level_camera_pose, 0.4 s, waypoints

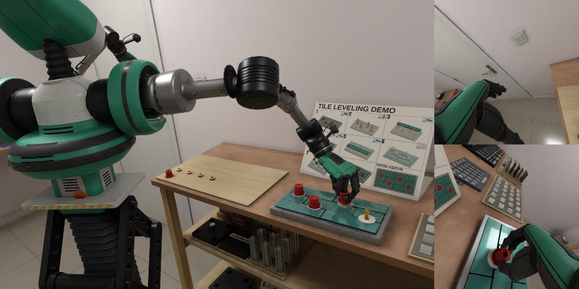R 325 491 805, 2 100 1, 59 -1 -81, 18, tips 14 29 124, 24 64 125, 5 61 125, -10 43 56, -22 42 51. L -380 118 1343, 0 100 0, -18 0 -98, 96, tips 15 12 123, 21 -106 124, 4 -106 125, -13 -107 122, -28 -104 102. Base. Camera 1412, -4 33 94, 99 13 0
R581623451502600501559499419018t500500500i500500500m500500500r500500500l500500500 L405529586500600500482500402096t500500500i500500500m500500500r500500500l500500500 B500500500

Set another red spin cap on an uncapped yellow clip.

R581623452502600499475499403003t502510498i499494498m500496499
